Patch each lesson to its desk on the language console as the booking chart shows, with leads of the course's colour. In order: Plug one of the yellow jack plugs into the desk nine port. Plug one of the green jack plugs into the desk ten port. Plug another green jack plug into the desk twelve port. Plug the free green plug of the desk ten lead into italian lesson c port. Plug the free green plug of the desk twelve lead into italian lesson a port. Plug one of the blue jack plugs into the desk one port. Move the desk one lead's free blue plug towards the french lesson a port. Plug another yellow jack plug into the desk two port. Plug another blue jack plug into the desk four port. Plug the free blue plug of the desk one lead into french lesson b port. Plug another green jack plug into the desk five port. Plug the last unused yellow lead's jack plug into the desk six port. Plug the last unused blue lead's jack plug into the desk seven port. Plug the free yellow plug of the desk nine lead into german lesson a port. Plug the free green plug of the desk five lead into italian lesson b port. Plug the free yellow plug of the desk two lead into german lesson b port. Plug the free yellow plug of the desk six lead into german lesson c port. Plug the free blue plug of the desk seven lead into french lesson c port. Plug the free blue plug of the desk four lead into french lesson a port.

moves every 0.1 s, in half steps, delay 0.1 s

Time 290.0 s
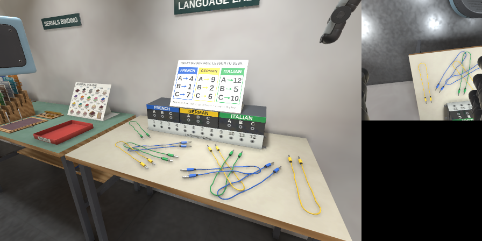C521 R579494320500600501417500556152t500408676i530590678m500590678r470590678e481366305

hold
Ri500503499r500503499
Ri500513494r500513494
Ri500521490r500521490
Ri500528482r500528482
Ri500521485r500521485
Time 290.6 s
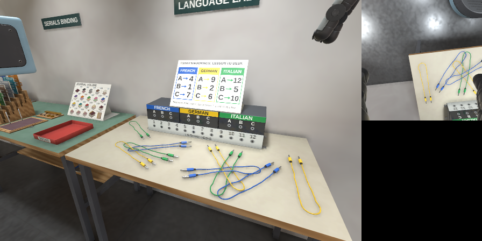C521 R579494320500600501417499556152t500408676i530606671m500590678r470606671e481366305

Ri500512490r500512490
hold
Ri500508494r500508494
Ri500507494r500507494
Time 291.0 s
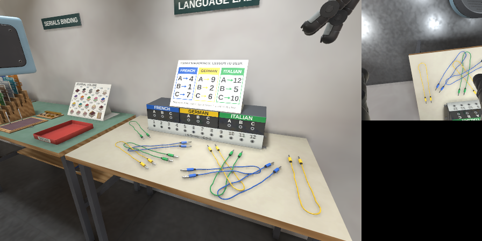C521 R579494320500600501417499556152t500407676i530618663m500590678r470618663e481366305

Ri500505496r500505496 B500500494
Ri500503497r500503497 B500500480
B500500463
R500500494 B500500452
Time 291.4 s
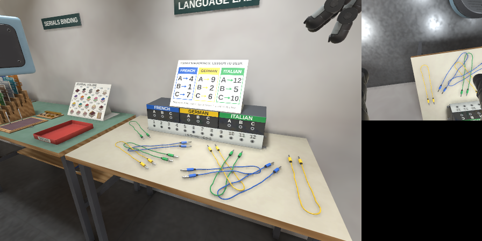C521 R580494313500600500420500559152t500407676i530623659m500590678r470623659e481366303

Ri500504497r500504497 B500500451
B500500459
Ri500503497r500503497 B500500475
Ri500501499r500501499 B504500491
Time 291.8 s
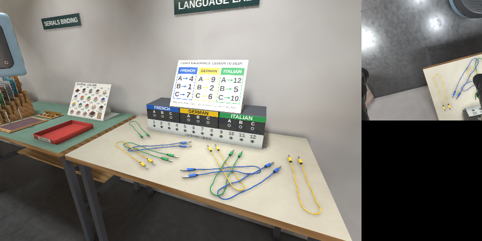C521 R579494288500600501428499569152t500407676i530624657m500590678r470624657e479366291

R500500506 B516500500
R502500507 B531500501
B544500500
B551500500
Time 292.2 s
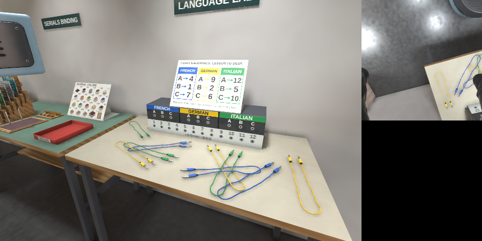C521 R585494294500600501428499570152t500407676i530625657m500590678r470625657e484366295

B552500500
B547500500
B537500500
B522500500
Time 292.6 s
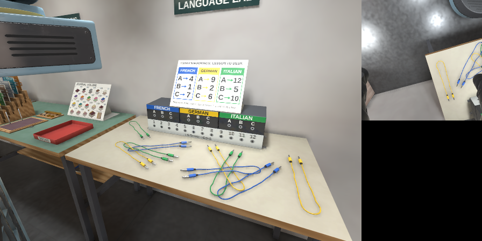C521 R600495309500600501428499570152t500407676i530625657m500590678r470625657e498366310

hold
hold
hold
hold
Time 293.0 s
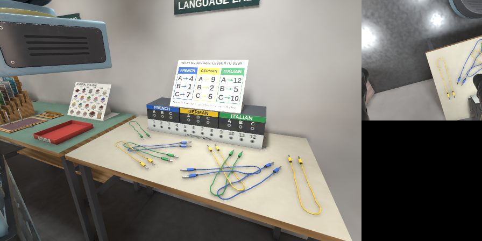C521 R601494311500600501428500570152t500407676i530625657m500590678r470625657e502366314

hold
hold
hold
R500500500
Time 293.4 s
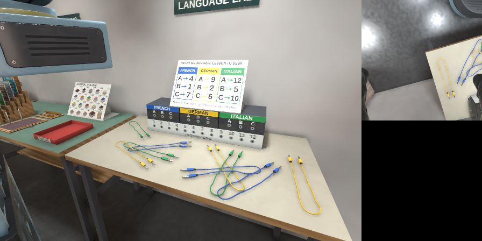C521 R602494311500600501428499570152t500407676i530625657m500590678r470625657e502366314

hold
hold
R491494524t500503500m500497500
R482490555500498500500t500507500m500493500
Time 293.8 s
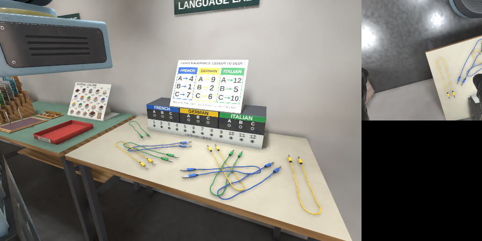C521 R602494311500600501428499570152t500407676i530625657m500590678r470625657e502366314

R475490588500490500500t500510500m500490500
R467492607501482498500t500511500m500490500
R465494615502476499500t500510499m500490499
R464496617504474501500t500508499m500490499
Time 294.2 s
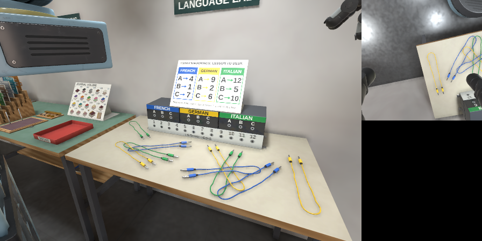C521 R596493331501600501422500563137t500419676i530625657m500578679r470625657e499362320

R464498617504474501500t500507500m500489500
R466500617502474499500t500506500m500489500
R464500617502474499500t500507500m500489500
R463500614504474501500t500507500m500489500
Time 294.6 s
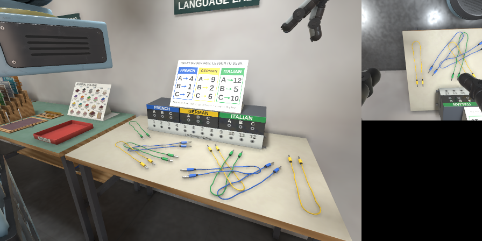C521 R588492356501600503412500547115t500427676i530625657m500565678r470625657e495358328

R465502615504472501500t500508500m500489500
R467504615504472501500t500508500m500488500
R464504617504472501500t500509499m500488498
R464504617504472501500t500509499m500488493
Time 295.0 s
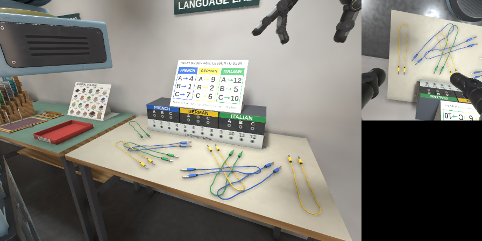C521 R581493381500600505404498528094t500435676i530625657m500552678r470625657e495357335

R465506615504472501500t500509499m500488488
R467508615504472501500t500509500m500489485
R467510615504472501500t500510500m500490488
R465510615504472499500t500510497m500490493
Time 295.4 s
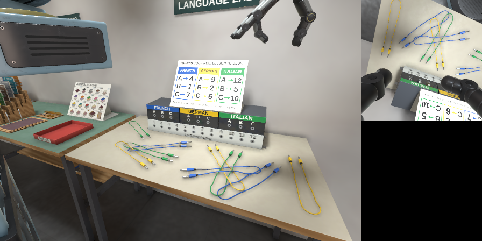C521 R573494405498600507400497507068t500444675i530625657m500536664r470625657e498359343

R464514612504470499500t500511493m500490498
R465520615504468501500t500511488m500490500
R467526613504468501500t500511485m500489500
R468536610504468501500t500511488m500495500
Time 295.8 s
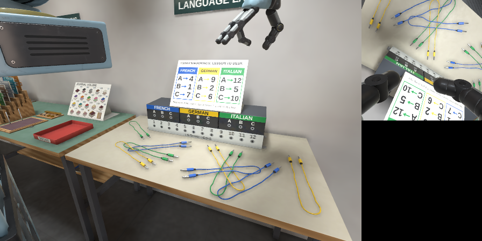C521 R566498430496600508401497484043t500458667i530625657m500525660r470625657e503363352

R468548603504468501500t500509493m500495500
R471560594503468503500t500507498m500498500
R480570571504474501500t500506500
R487572544504482501500t500505501
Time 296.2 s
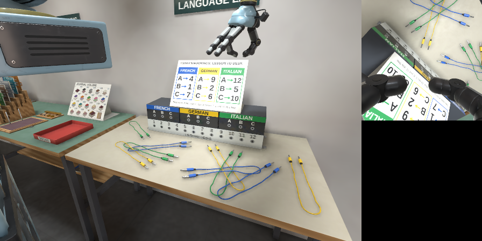C521 R559509451492599508408496461027t500469657i530625657m500519660r470625657e513373363

R492560521t500507501
R496544507502498499500t500506500
R499524502t500505500
R499508498t500500499m500499499
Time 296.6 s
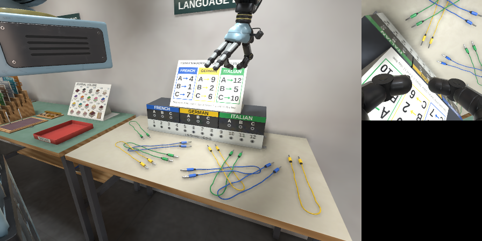C521 R558521456491599509411496455020t500475658i530625657m500519660r470625657e519381369

R501500498500500500500t500502499i500498502m500495498r500498502
R501498498t500501500i500499500m500499500r500499500
Rt500501500m500499500
Rt500503500i500501499m500502501r500501499
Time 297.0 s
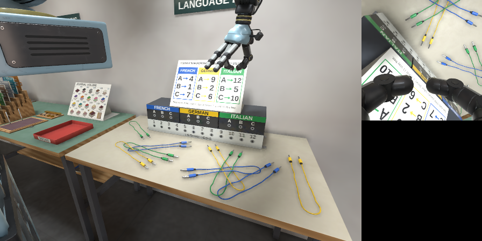C521 R558521456491599509411496455016t500477658i530623658m500516659r470623658e519382369

R500504500t500502500
R500510500e499510502
R500518500e498518499
R500526500m500501500e498526499
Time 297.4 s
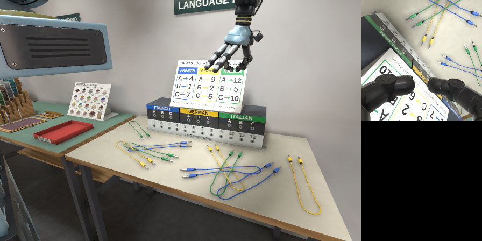C521 R558523456491599509411496455016t500479658i530625656m500518660r470625656e519383369

R501532498e498532499
R500540500e500540500
R500546500e500544500
R500550500e502548501
